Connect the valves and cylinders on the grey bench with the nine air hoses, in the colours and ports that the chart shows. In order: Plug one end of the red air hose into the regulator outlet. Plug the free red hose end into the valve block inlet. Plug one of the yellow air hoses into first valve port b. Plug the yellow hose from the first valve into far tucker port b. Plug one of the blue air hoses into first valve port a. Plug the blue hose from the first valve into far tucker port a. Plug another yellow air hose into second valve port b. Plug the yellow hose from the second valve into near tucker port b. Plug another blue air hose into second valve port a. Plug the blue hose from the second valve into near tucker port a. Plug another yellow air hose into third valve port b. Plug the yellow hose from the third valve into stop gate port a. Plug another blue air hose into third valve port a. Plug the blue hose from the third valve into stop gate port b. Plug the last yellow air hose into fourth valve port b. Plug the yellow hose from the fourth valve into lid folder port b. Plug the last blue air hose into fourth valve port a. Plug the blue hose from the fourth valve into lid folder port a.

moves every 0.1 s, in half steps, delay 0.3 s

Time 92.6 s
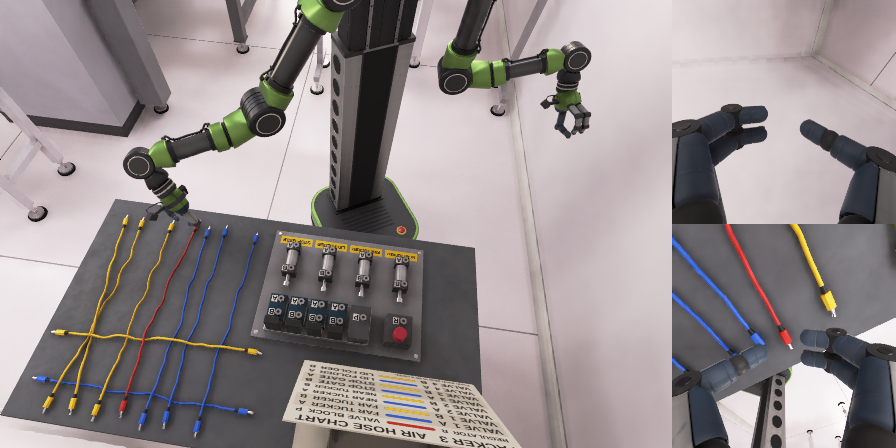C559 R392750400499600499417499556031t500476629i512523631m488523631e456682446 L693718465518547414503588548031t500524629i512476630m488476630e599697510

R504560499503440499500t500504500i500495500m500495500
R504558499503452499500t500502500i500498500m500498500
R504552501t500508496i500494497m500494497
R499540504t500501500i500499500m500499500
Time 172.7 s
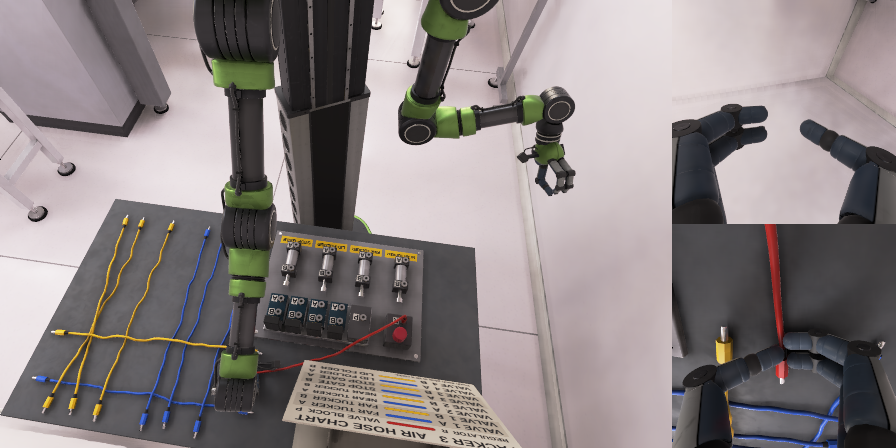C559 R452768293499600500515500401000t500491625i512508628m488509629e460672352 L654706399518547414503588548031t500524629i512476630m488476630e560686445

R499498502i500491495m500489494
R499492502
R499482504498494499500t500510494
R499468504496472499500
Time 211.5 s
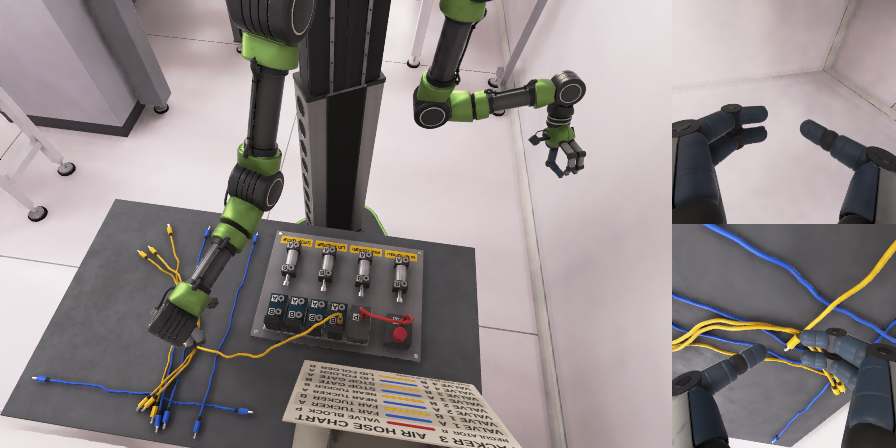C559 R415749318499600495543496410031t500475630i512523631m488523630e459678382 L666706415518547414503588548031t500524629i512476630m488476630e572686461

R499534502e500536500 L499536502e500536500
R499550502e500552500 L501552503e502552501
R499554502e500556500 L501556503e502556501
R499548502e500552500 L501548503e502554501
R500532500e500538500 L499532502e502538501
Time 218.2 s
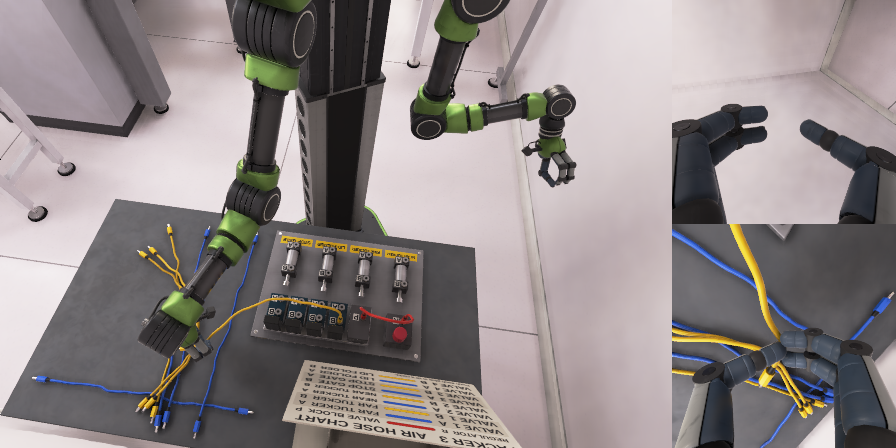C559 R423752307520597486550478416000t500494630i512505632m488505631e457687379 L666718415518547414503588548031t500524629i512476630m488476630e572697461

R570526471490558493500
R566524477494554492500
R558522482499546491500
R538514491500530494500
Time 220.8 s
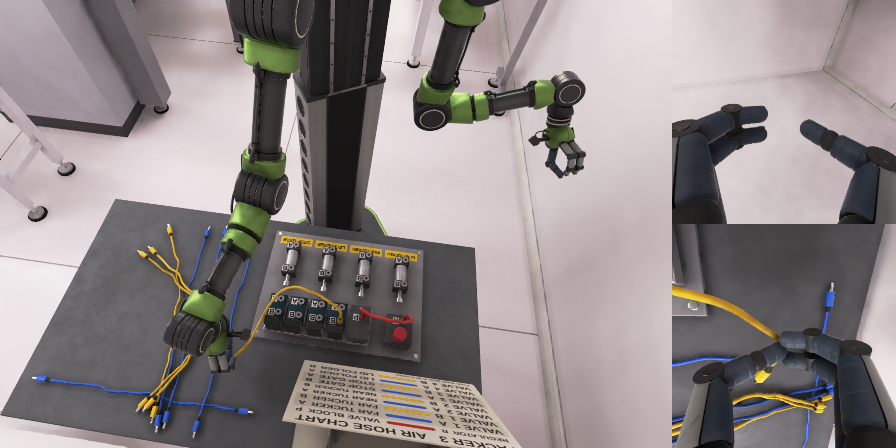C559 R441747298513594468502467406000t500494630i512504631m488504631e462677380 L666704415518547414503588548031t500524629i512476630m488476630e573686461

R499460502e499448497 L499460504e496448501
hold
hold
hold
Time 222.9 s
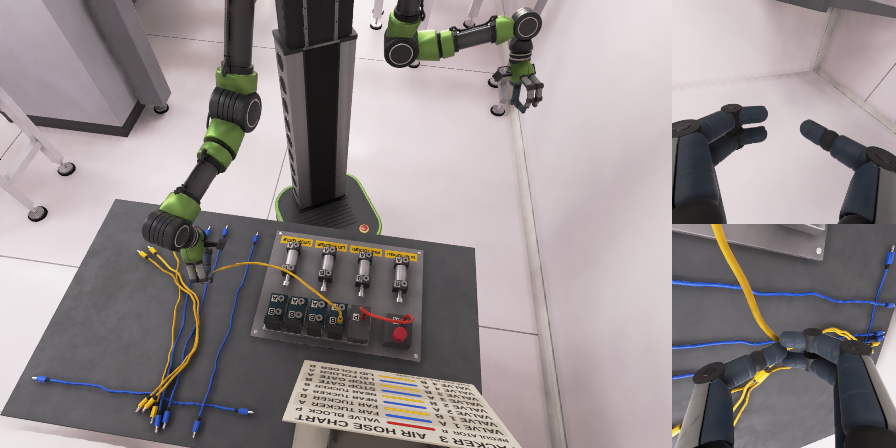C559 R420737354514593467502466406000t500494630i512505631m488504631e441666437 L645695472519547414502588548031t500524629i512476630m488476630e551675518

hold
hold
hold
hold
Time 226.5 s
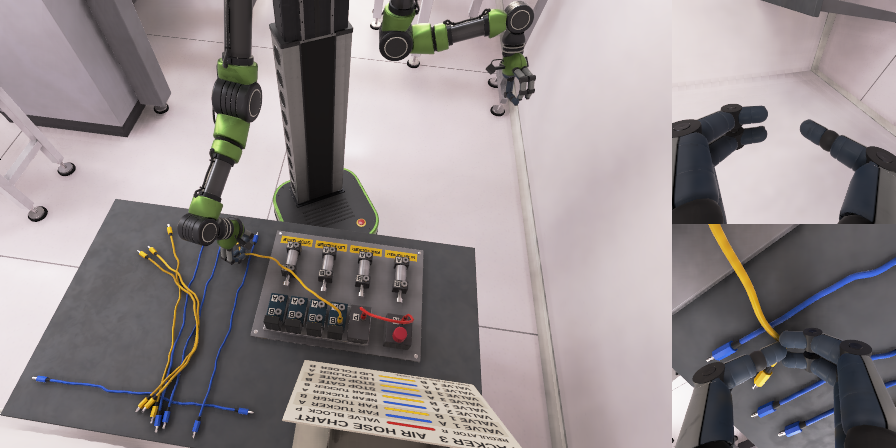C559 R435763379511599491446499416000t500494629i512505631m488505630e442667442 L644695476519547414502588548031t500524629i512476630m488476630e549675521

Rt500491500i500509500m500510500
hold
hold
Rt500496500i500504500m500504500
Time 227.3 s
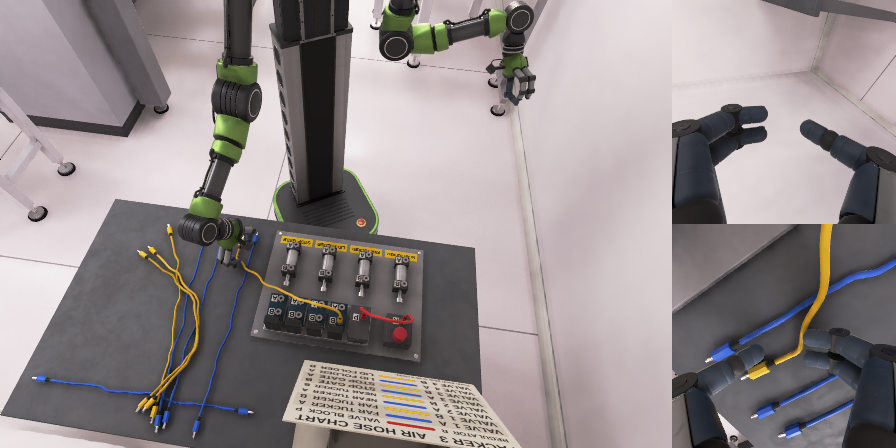C559 R435764379511599491446498416040t500471629i512527630m488528630e442667442 L644695476519547414502588548031t500524629i512476630m488476630e549675521

R501454503497510501500
R499446502497522501500
R501444504495538503500
R501448504493548502500
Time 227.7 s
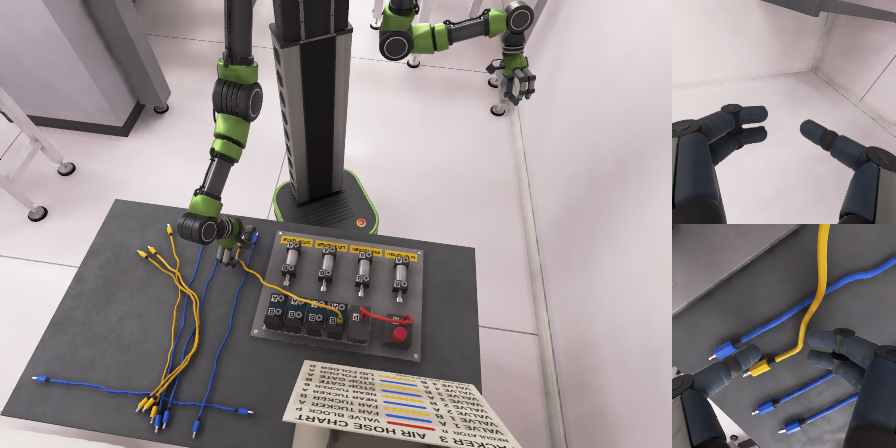C559 R435761379511599491445498416044t500469629i512530630m488530630e443668444 L644695476519547414502588548031t500524629i512476630m488476630e549675521

R501464503494540500500
R501480503
R500492500498510499500
hold
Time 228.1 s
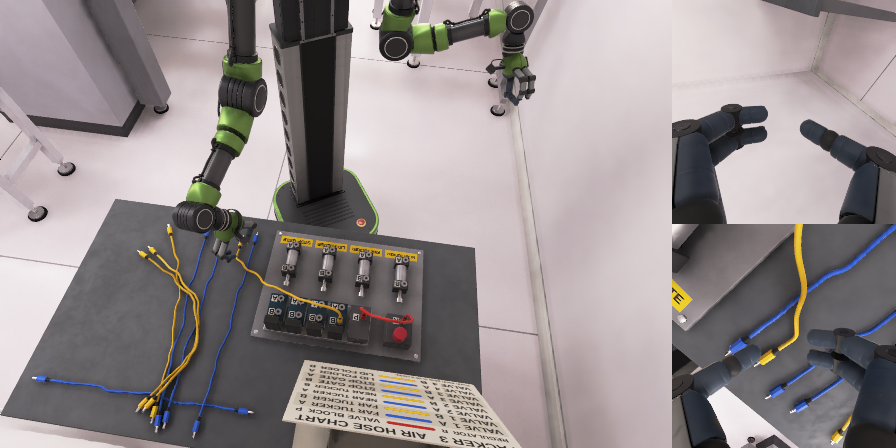C559 R435752379507599487430495429044t500469629i512530630m488530630e445672453 L644695476519547414502588548031t500524629i512476630m488476630e549675521

hold
hold
R496492507502520501500
R493486510504540501500
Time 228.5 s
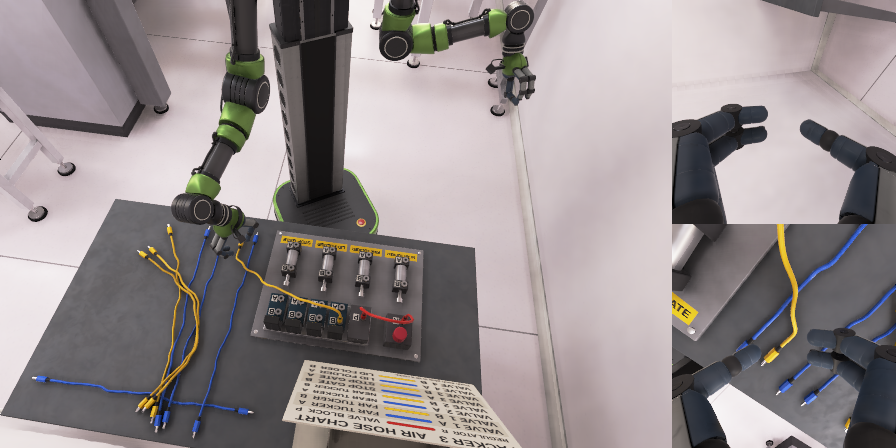C559 R435751379506599485425495434044t500469629i512530630m488530630e445672454 L644695476519547414502588548031t500524629i512476630m488476630e550675521

R490478513508558502500t500502500i500498500m500498500
R488474513510564501500t500503500i500497500m500497500
R487468515511564499500t500503499m500498500
R489466515511564497500t500508497i500494498m500494498
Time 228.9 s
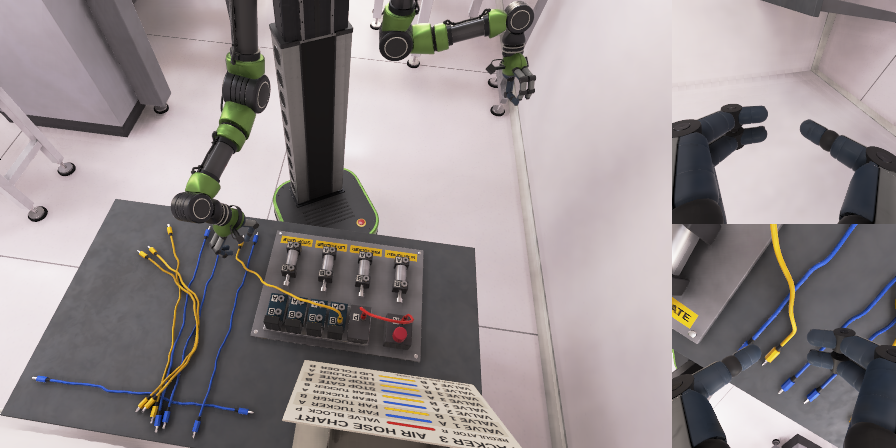C559 R435749379504599486417495444044t500469629i512530630m488530630e446672457 L644695476519547414502588548031t500524629i512476630m488476630e549675521

R490466518511564497500t500502500i500499500m500499500
R492472520513564498500t500505499i500496499m500496499
R492494520511560497500t500500502i500499501m500498501
R494520519511552497500t500503500i500497500m500498500
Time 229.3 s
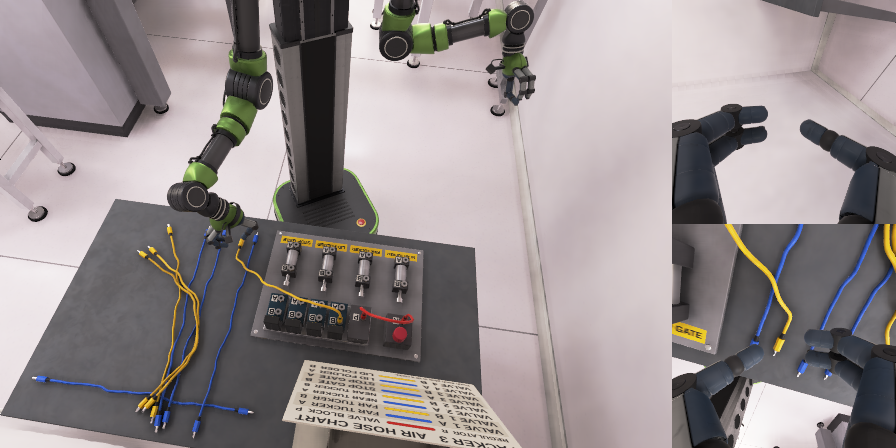C559 R433745382500600492403498476034t500474628i512525630m488526629e447673462 L644695476519547414502588548031t500524629i512476630m488476630e549675521

R497542516508540496500t500499501i500499501m500499501
R499550510505526497500
R500538506t500499501
hold
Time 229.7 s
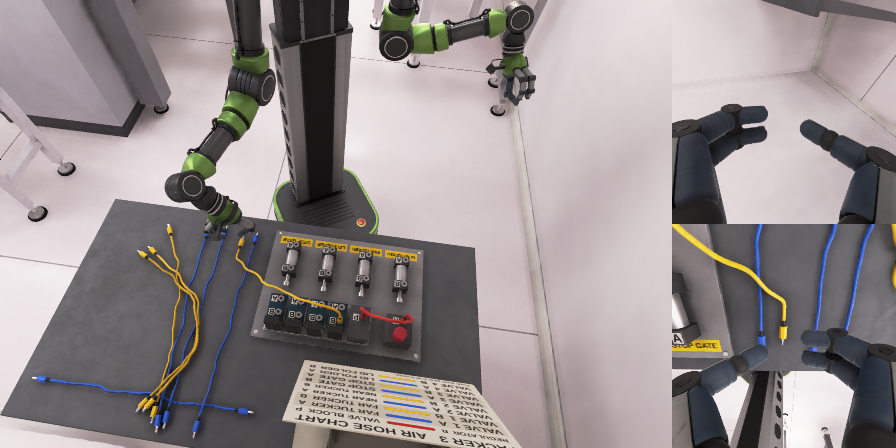C559 R432744385499600499400499509030t500476629i512523630m488524630e448674465 L644695476519547414502588548031t500524629i512476630m488476630e550675521

R499506502
hold
hold
hold
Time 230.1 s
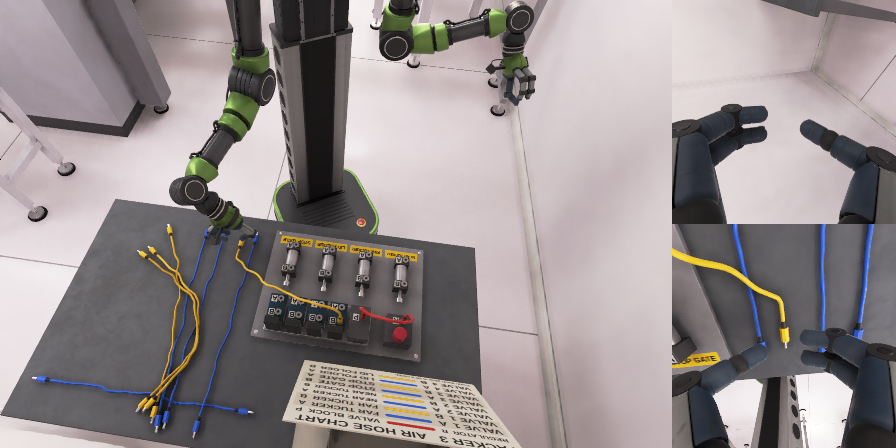C559 R432750385500600500401500517031t500475629i512523631m488523630e448674465 L644695476519547414502588548031t500524629i512476630m488476630e550675521

hold
R499524502
R498548499
R497574501
R498582499
R499576502
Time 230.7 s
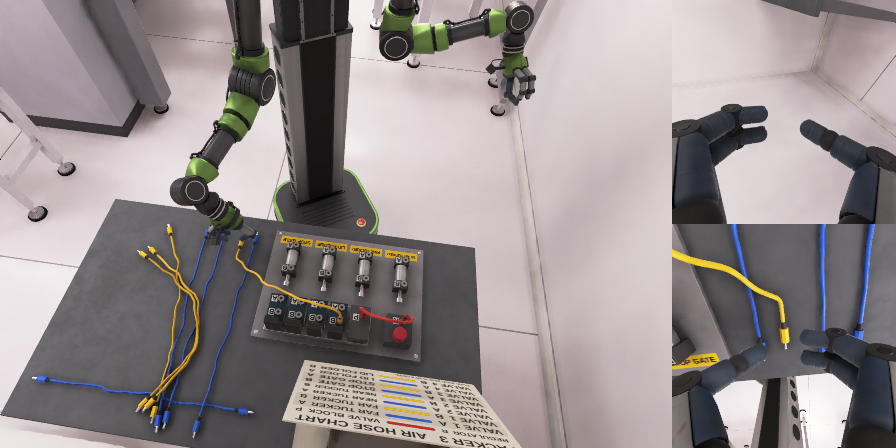C559 R432752385500600500401500517031t500475630i512523631m488523630e447674464 L644695476519547414502588548031t500524629i512476630m488476630e550675521

R499558502
R499536502
hold
hold
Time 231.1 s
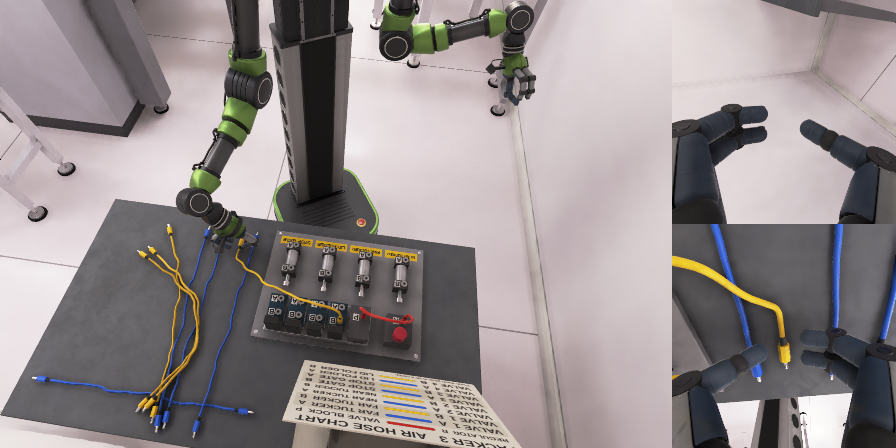C559 R431764385500600501401500517031t500475630i512523631m488523630e445673459 L644695476519547414502588548031t500524629i512476630m488476630e550675521

R499502502499500502500
hold
Rt500504500i500496500m500496500
Ri500495500m500495500
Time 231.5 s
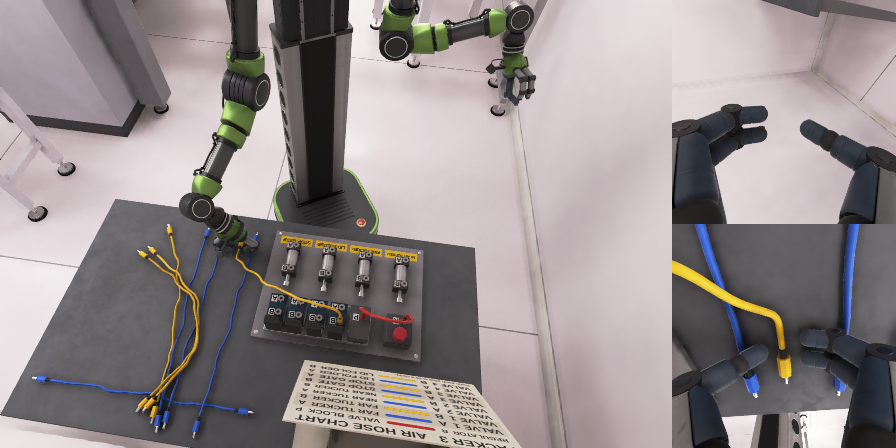C559 R431767385500600500401500517030t500476629i512523631m488523630e445673458 L644695476519547414502588548031t500524629i512476630m488476630e549675521

Rt500504500i500495500
Rt500504501i500495500m500495500
Rt500504501i500495500m500495500
Rt500504501i500495500m500495500
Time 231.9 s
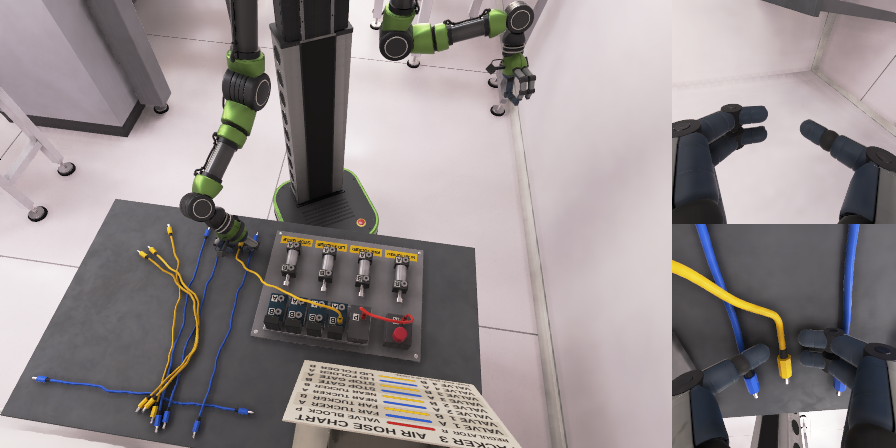C559 R432768385500600500401500517024t500479629i512520631m488520630e445673458 L644695476519547414502588548031t500524629i512476630m488476630e550675521

Rt500504501i500495500m500495500
Rt500504500i500495500m500495500
Rt500504500i500495500m500495500
Rt500504500i500495500m500495500
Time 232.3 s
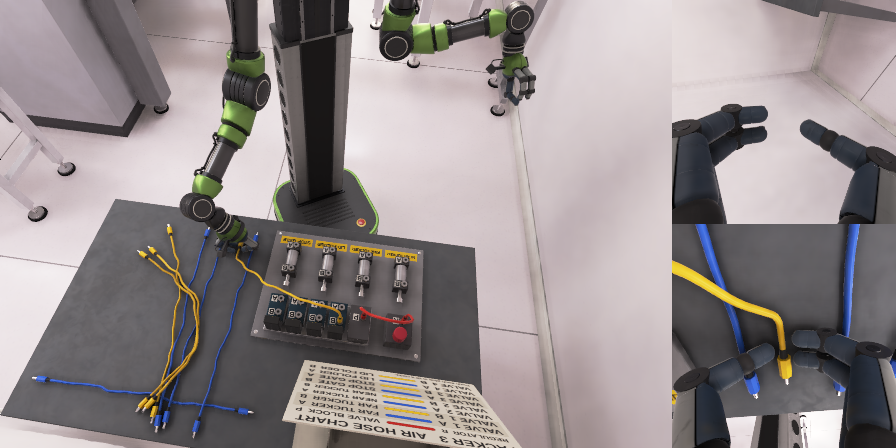C559 R432767385500600500401500517014t500483629i512514631m488515630e445673458 L644695476519547414502588548031t500524629i512476630m488476630e550675521

Rt500502501i500495500m500500501
Rt500498501i500495500m500501500
Ri500494499
Ri500494499
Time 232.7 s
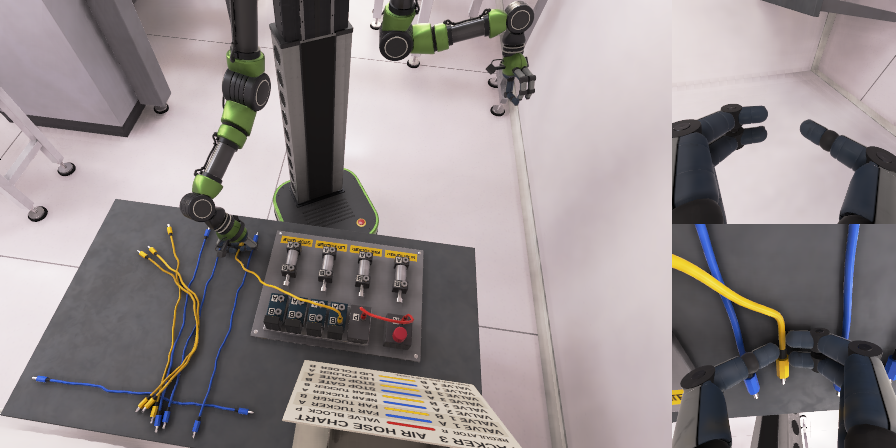C559 R431768385500600500401500517005t500487629i512509631m488510631e445673458 L644695476519547414502588548031t500524629i512476630m488476630e550675521

Ri500494499
Rt500500501i500499499m500499499
Rt500506497i500495496m500494497
Rt500512493i500491494m500490495
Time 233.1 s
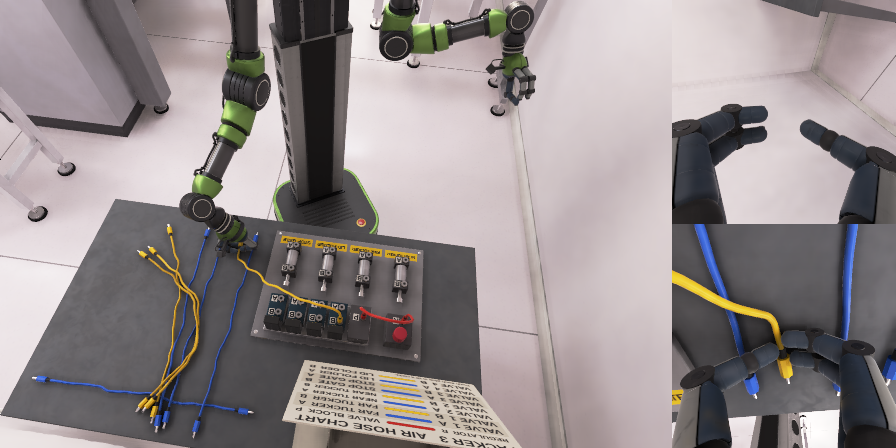C559 R431768385500600500401500517005t500486629i512505631m488512631e445673458 L644695476519547414502588548031t500524629i512476630m488476630e550675521

R501498504t500515490i500488492m500487493
R499492504
R499482504t500514490
R499468502t500513492m500491495
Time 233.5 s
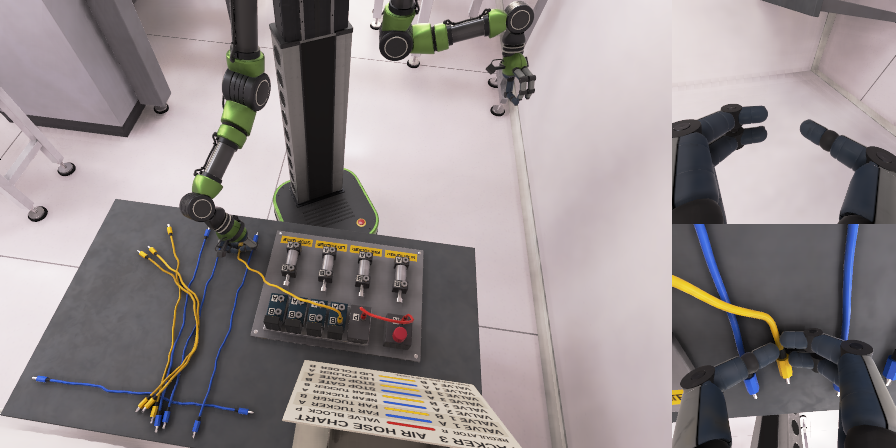C559 R431768385500600500401500517002t500488628i512504630m488510630e445673459 L644695476519547414502588548031t500524629i512476630m488476630e550675521

R500456500t500510494i500491495m500493497
R502446501t500508496i500493497m500495498
R501446503t500505498i500495498m500497499
R499460502t500503499i500497498m500499499
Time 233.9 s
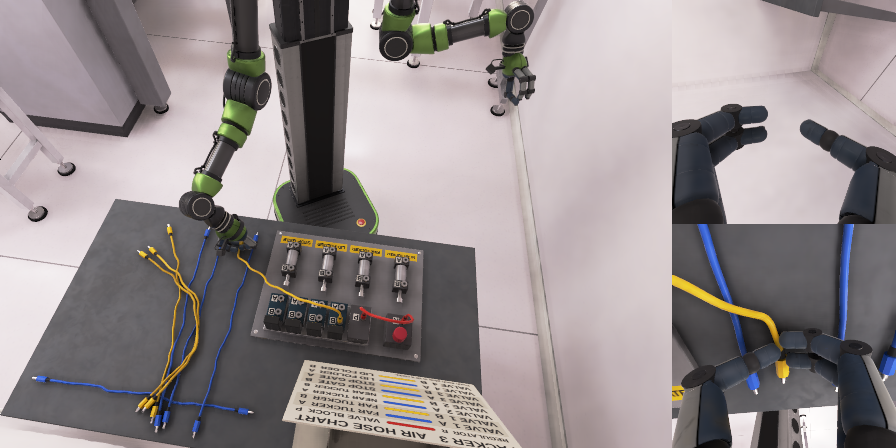C559 R431765385500600500401500517001t500488628i512504630m488508629e446673461 L644695476519547414502588548031t500524629i512476630m488476630e549675521

R499476502
hold
Ri500497498m500498499
hold
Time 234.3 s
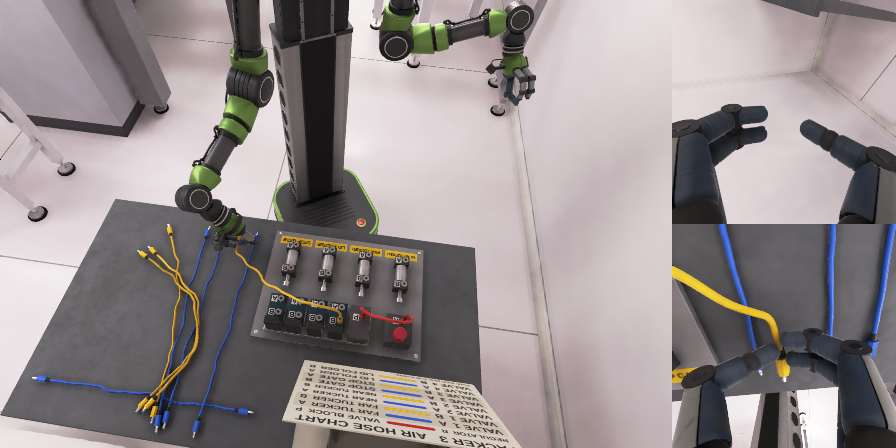C559 R432757385499600500401499517002t500487629i512505631m488509630e447674463 L644695476519547414502588548031t500524629i512476630m488476630e549675521

hold
Ri500496498
Rt500504498
R499500504i500495498m500497499
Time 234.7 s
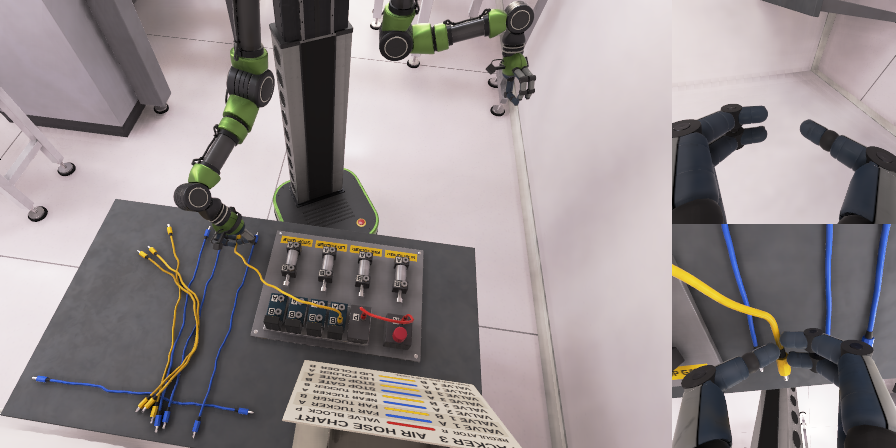C559 R432756385499600500401499517003t500487629i512505631m488509630e447674463 L644695476519547414502588548031t500524629i512476630m488476630e550675521

Rt500505497i500495497
Rt500506497m500496498
Ri500494497
Rm500496498
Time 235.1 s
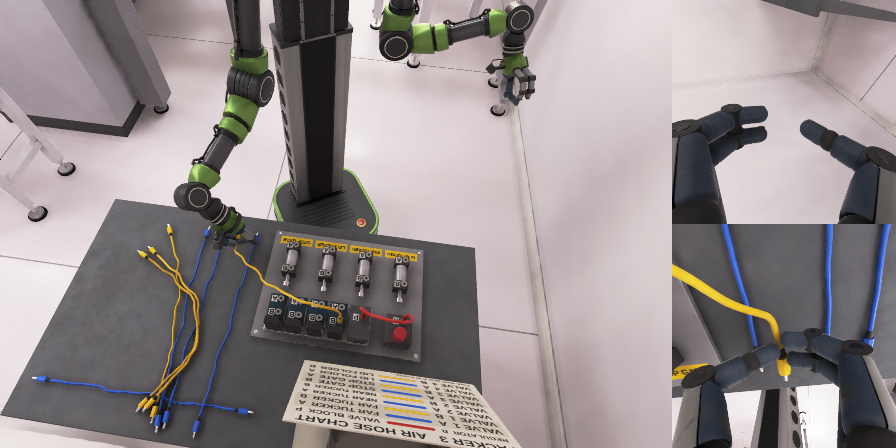C559 R431756385499600500401499517003t500487629i512505631m488509630e447674463 L644695476519547414502588548031t500524629i512476630m488476630e550675521

Rt500507496i500494496m500495498
Ri500493496
Rt500508495m500495497
Ri500492495m500494497
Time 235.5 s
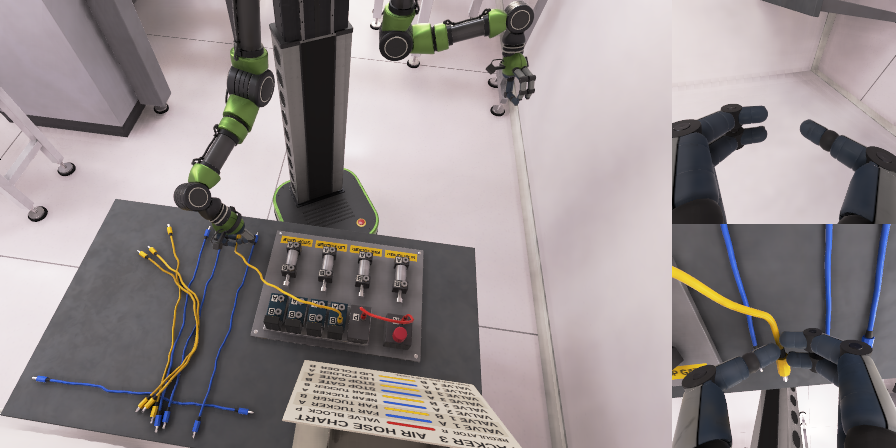C559 R431757385499600500401499517002t500488629i512504631m488509630e447674463 L644695476519547414502588548031t500524629i512476630m488476630e549675521

Rt500509495
hold
Rt500510494m500493496
Ri500491494
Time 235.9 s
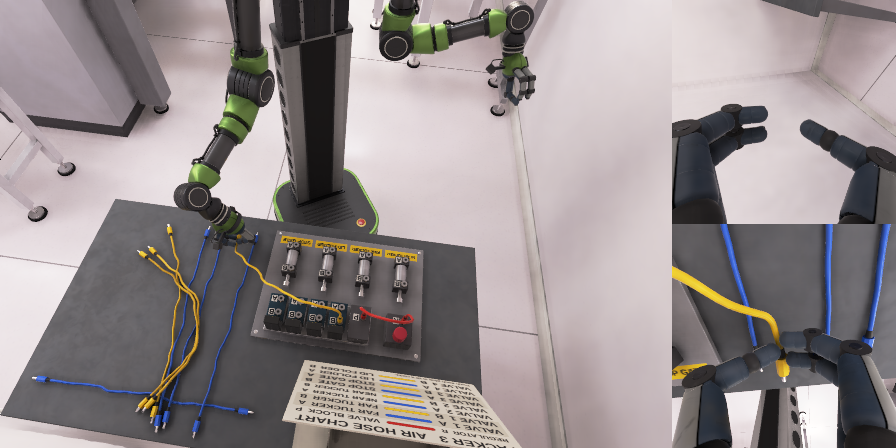C559 R431757385499600500401499517001t500488628i512504631m488508630e447674463 L644695476519547414502588548031t500524629i512476630m488476630e549675521

Rt500510494
Rt500511493i500490494m500492495
hold
Rt500511493m500491495
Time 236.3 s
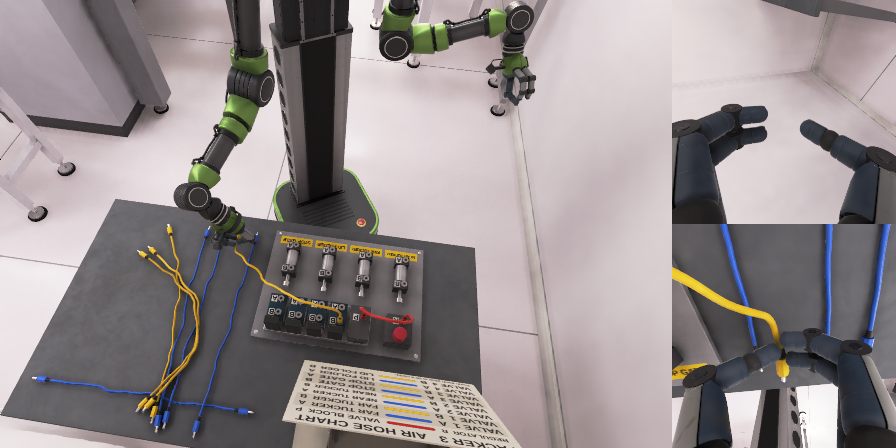C559 R431756385499600500401499517001t500489628i512504631m488508630e447674463 L644695476519547414502588548031t500524629i512476630m488476630e549675521

Rt500512492i500489493
hold
Rt500512492i500488493m500490494
R516492497492498498500t500512492i500488492
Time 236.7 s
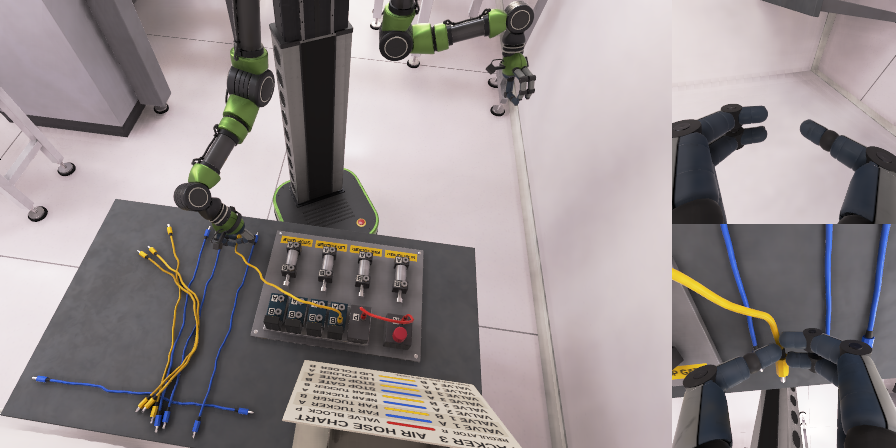C559 R431757385499600500401499517000t500489628i512504631m488508630e447674463 L644695476519547414502588548031t500524629i512476630m488476630e550675521

R542480488480494496500t500512492
R576464478466488494500t500512492m500489493
R604448468454486492500
R624436465446484492500
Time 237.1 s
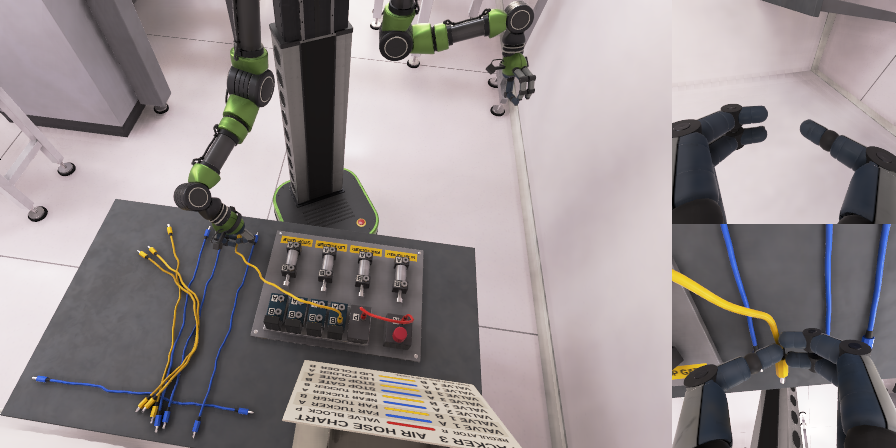C559 R432756385500600498401500516000t500490627i512504631m488508630e448674465 L644695476519547414502588548031t500524629i512476630m488476630e550675521

R633428464440482490500
R634424466438482489500i500487491
R632424466438482489500
R631422470439482487500i500487491
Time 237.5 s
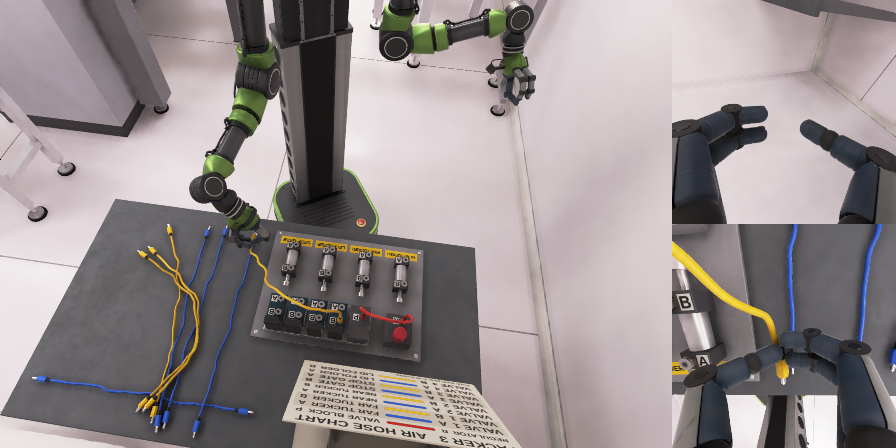C559 R449748379505597475401507508000t500490627i512504631m488508630e453675477 L644695476519547414502588548031t500524629i512476630m488476630e549675521

R630420472439482487500
R630416473439482487500
R629414475440482490500
R629414477440482490500
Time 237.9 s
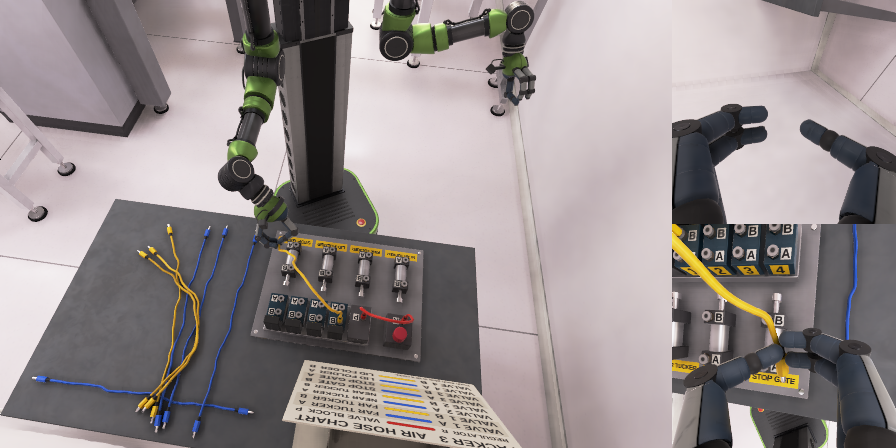C559 R471736373514583446401513494000t500490627i512504631m488508630e454674487 L644695476519547414502588548031t500524629i512476630m488476630e550675521

R626412479440482490500
R615418481446484492500
R599428485454488494500
R570448490466492496500
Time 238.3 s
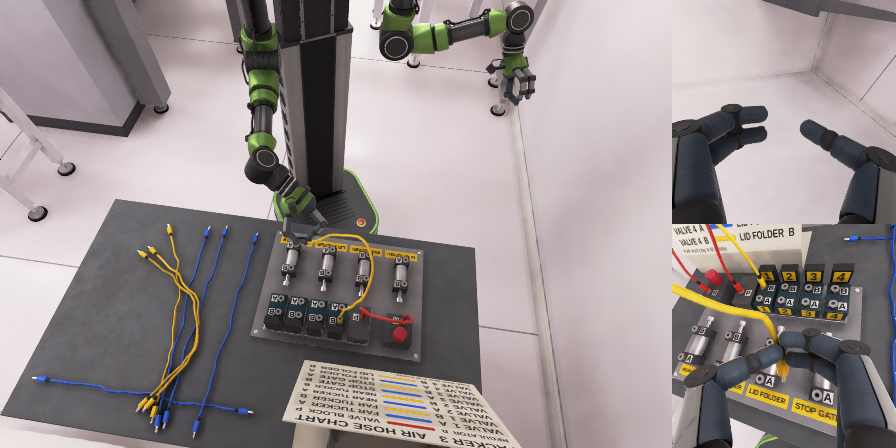C559 R492722368524560424403514480000t500490627i512504631m488508630e451674491 L644695476519547414502588548031t500524629i512476630m488476630e550675521

R539470495
hold
hold
hold
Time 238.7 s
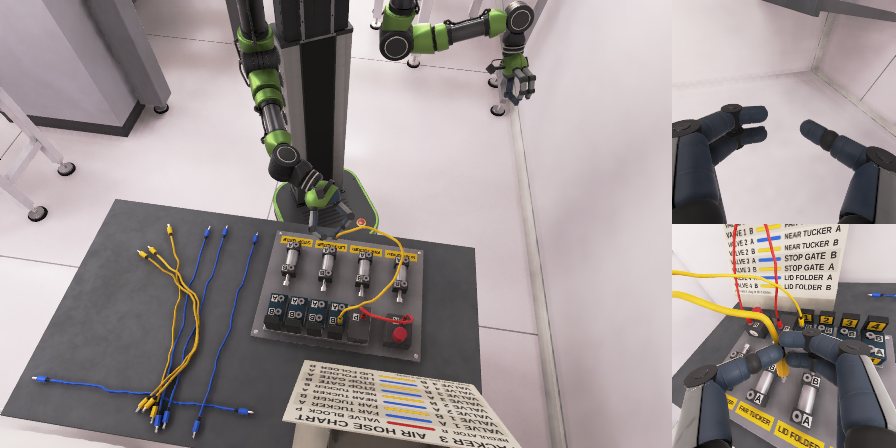C559 R508711365531539413405511471000t500490627i512504632m488508630e449674490 L644695476519547414502588548031t500524629i512476630m488476630e550675521

R499500502
R499504502 L499504502
R499516502e501518498 L499516502e500518500
R499534502e501536498 L499534502e500536500
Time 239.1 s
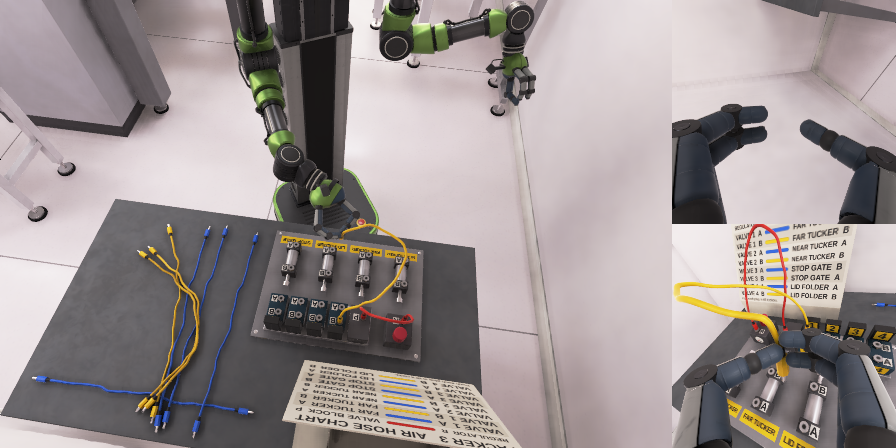C559 R509710365531537413405511470000t500490627i512504632m488509630e449674490 L644695476519547414502588548031t500524629i512476630m488476630e550675521

R497554501e501552498 L497552501e498552499
R497566501e501558496 L497566501e497556501
R497566501e501558496 L497566501e496556501
R499560502e501556498 L497560501e498556499
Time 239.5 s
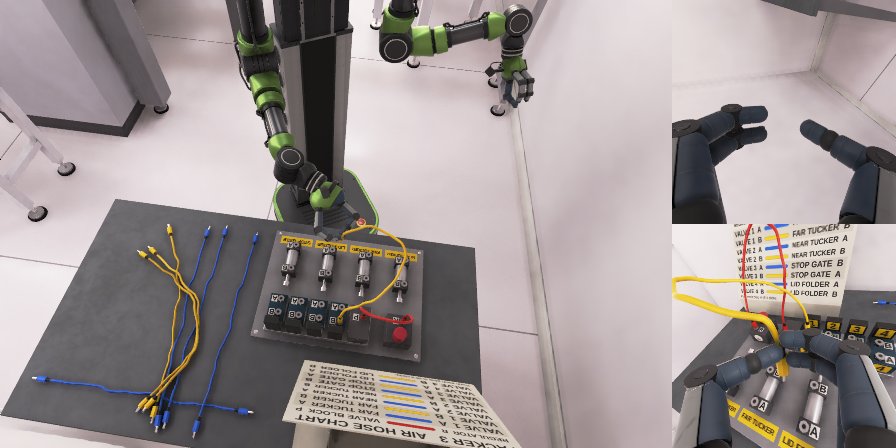C559 R509714365531537413405511470000t500490626i512504632m488509630e449678490 L644700476519547414502588548031t500524629i512476630m488476630e550679521

R499556502e501556498 L497554501e500556500
R499554502e501556498 L499554502e500556500
R497550501e500556500 L499550502e502556501
R497540501e499554502 L499540502e504556499
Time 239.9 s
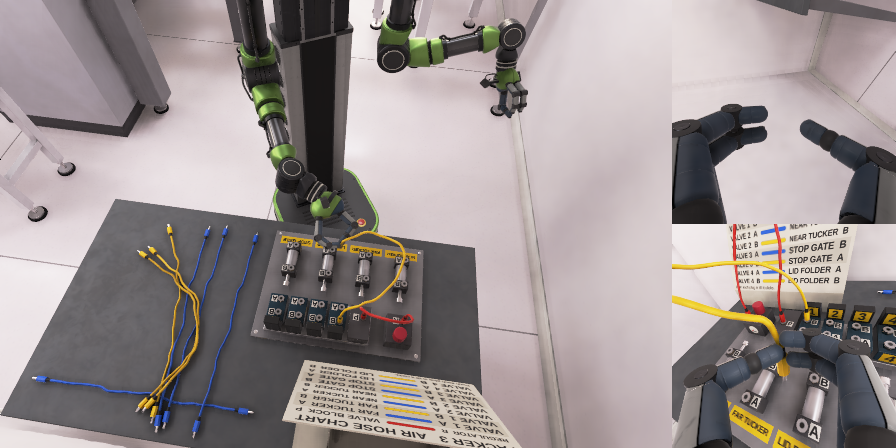C559 R509725365531537413405511470000t500491626i512504632m488509630e449687489 L644710476519547414502588548031t500524629i512476630m488476630e549688521

hold
hold
hold
R499500502
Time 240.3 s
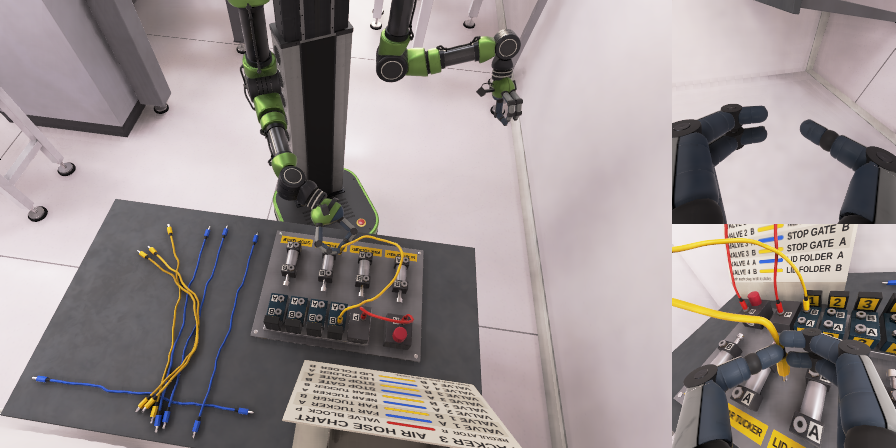C559 R509732365531537413405511470000t500491626i512504632m488509630e449696490 L644718476519547414502588548031t500524629i512476630m488476630e550697521

hold
hold
R516486501490496499500
R537472501478494497500
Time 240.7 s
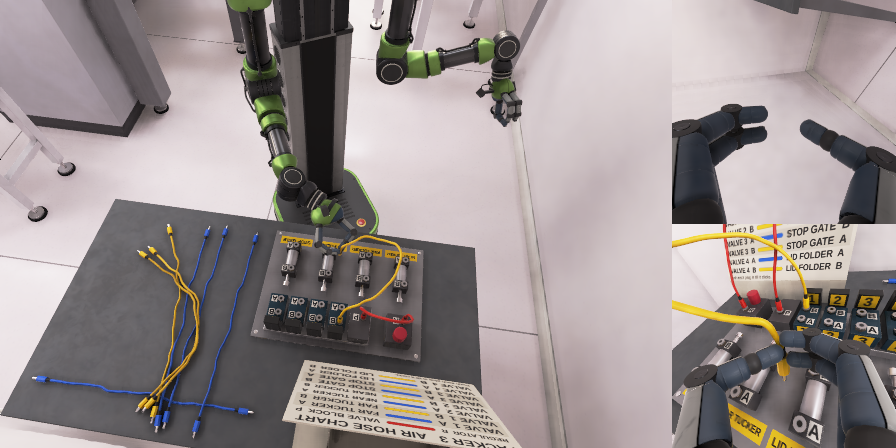C559 R509732365531537413405511470000t500491626i512504632m488509630e449696490 L644718476519547414502588548031t500524629i512476630m488476630e550697521

R570456497459490496500
R590452493449490497500
R590484474452492500500
R572524457465494504500
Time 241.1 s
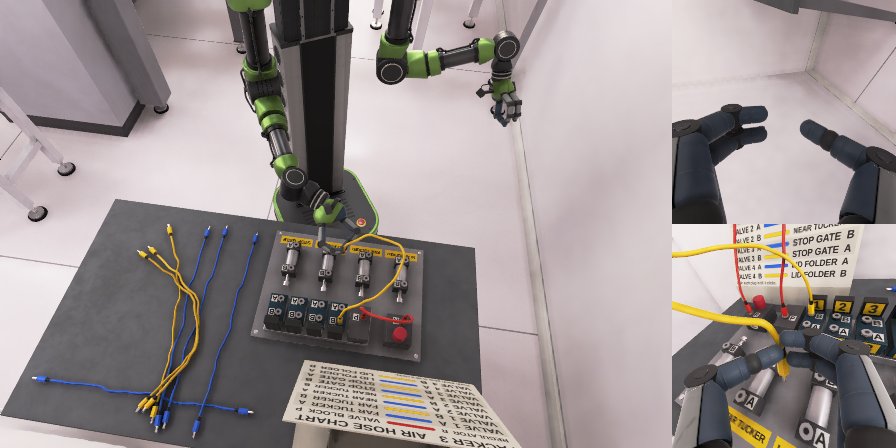C559 R514729365534528410406509467000t500491626i512504632m488509630e449697488 L644718476519547414502588548031t500524629i512476630m488476630e550697521

R546550454480496504500
R525556460
R513552471
R508546480
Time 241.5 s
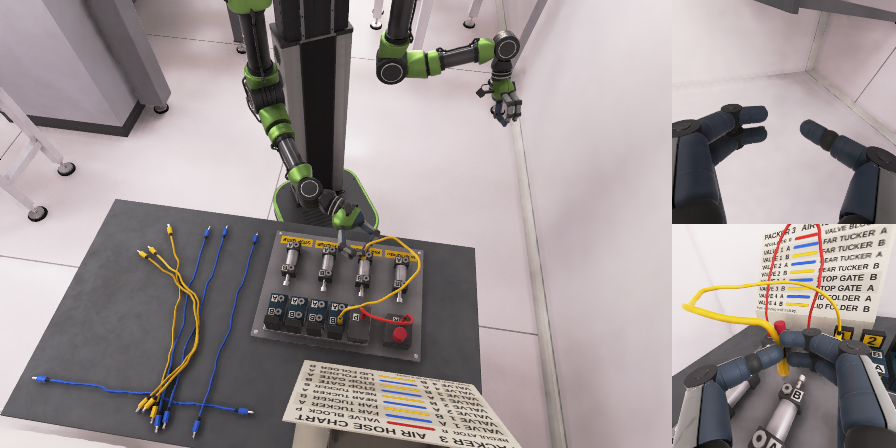C559 R527729359538508408407500462000t500491626i512504632m488509630e453697478 L644718476519547414502588548031t500524629i512476630m488476630e550697521

R504532489
hold
hold
R500500500
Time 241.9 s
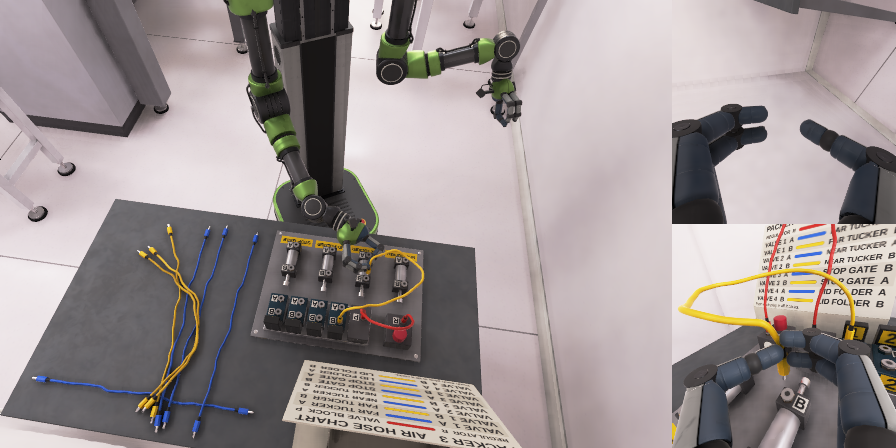C559 R529736355538507408408499462000t500491626i512504633m488509630e456697470 L644718476519547414502588548031t500524629i512476630m488476630e550697521

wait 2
R496510505503500503500
R493520508505500504500
R493524508
R496520507
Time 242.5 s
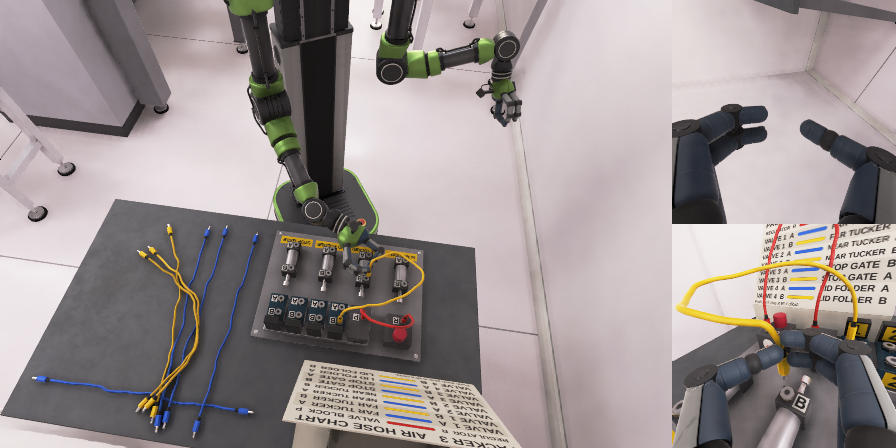C559 R529737355538507408408499462000t500491626i512504633m488509630e457697470 L644718476519547414502588548031t500524629i512476630m488476630e550697521

R497516501
R501512498
R501510496
R501508496
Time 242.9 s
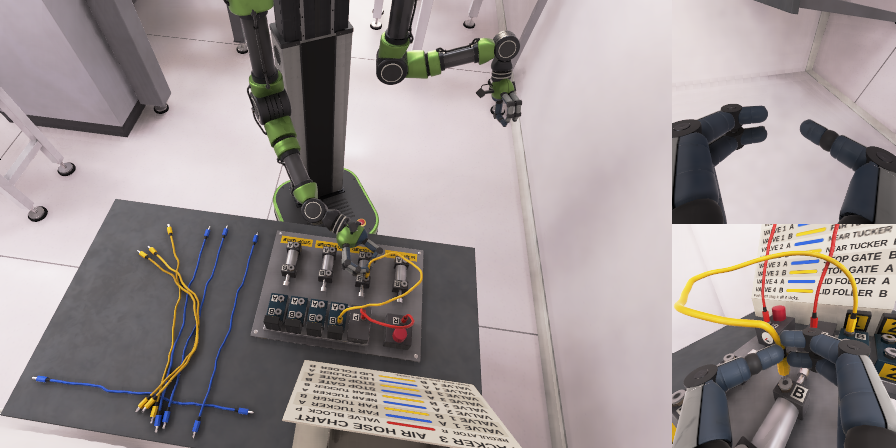C559 R528741356538510408408499462000t500491626i512504633m488509630e457697470 L644718476519547414502588548031t500524629i512476630m488476630e550697521

R501508498
R501508498
R499514502
R497516501
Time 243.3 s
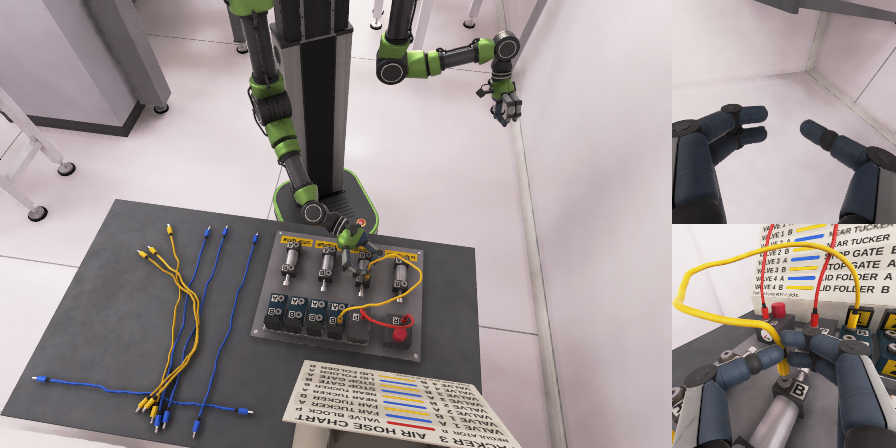C559 R529743355538510408408499462000t500491625i512505633m488510630e457697468 L644718476519547414502588548031t500524629i512476630m488476630e550697521

R497518503
R497516503
R497520503
R497522503
